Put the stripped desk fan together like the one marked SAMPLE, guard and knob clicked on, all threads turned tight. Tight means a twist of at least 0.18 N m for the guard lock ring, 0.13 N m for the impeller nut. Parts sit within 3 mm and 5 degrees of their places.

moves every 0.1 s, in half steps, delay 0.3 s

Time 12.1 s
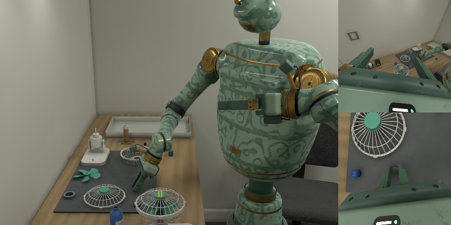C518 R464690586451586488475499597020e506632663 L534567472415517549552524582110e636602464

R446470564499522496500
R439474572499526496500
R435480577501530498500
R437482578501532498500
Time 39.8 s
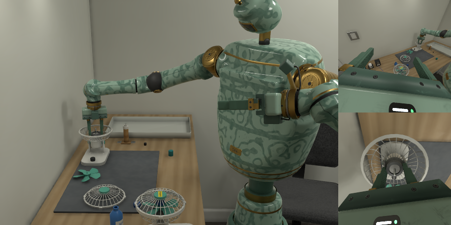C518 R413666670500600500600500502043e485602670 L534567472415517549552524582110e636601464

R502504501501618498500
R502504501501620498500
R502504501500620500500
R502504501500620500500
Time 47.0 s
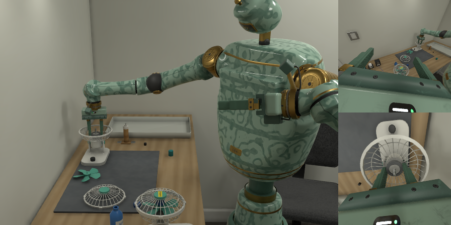C518 R413667670501600500400501509042e484603670 L534567472415517549552524582110e636602463

hold
hold
R500500500500466500511
R500498500500430500500
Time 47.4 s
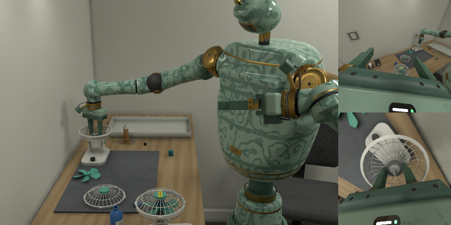C518 R413667670501600500413501550042e485603670 L534567472415517549552524582110e636602463

R502498501500404500500
R502498501500390500500
R500498500498384499500
R500498500498382499500
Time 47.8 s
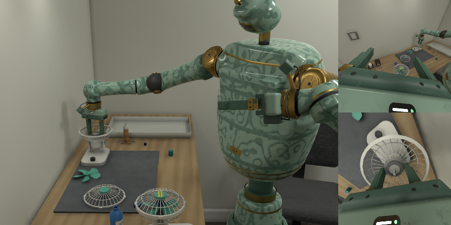C518 R413667670501600500402501519053e485603670 L533567472415517549552524582110e636602463

R500498500500384500500
R502500501500384500500
R500500500500382500500
R500500500500382500500
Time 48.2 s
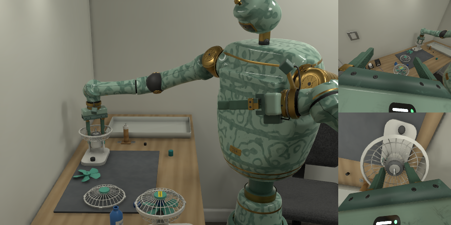C518 R413667670501600500427501431053e485603670 L533567472415517549552524582110e636602463

R500498500500382500500
R502498501498384499500
R500500500498380499500
R500500500499380502500
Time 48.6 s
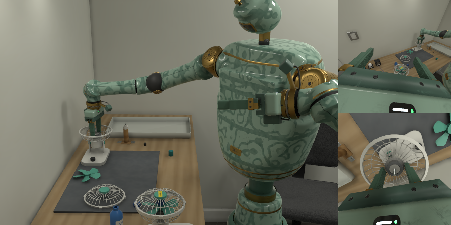C518 R413667670501600501494501400053e485603670 L533567472415517549552524582110e636602463

R500500500499382502500
R501498503500384500500
R502498501500382500500
R500500500500380500500
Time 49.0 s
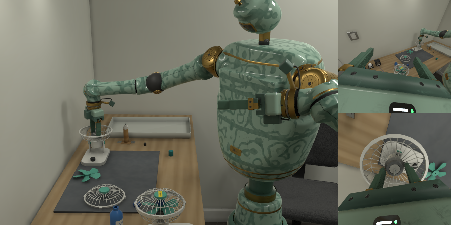C518 R413667670500600500578500438053e485603670 L533567472415517549552524582110e636602463

R500500500500382500500
R500500500500384500500
R500500500499384502500
R500500500499382502500
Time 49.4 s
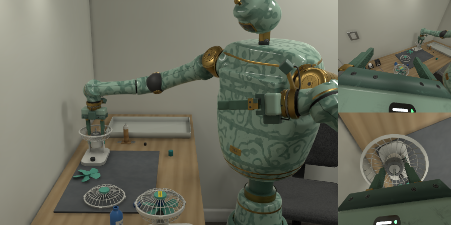C518 R413667670501600500600499509053e484603670 L534567472415517549552524582110e636602463

R502498501500382500500
R502498501500390500500
R500500500500428500500
hold
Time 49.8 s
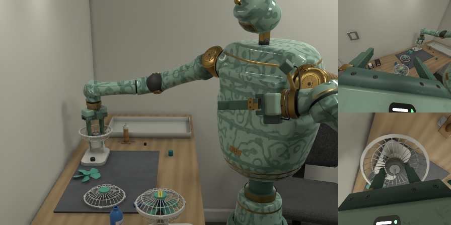C518 R413667670501600500559500581053e485603670 L534567472415517549552524582110e636602463

R500500500500496500500
hold
hold
R500502500500534500485
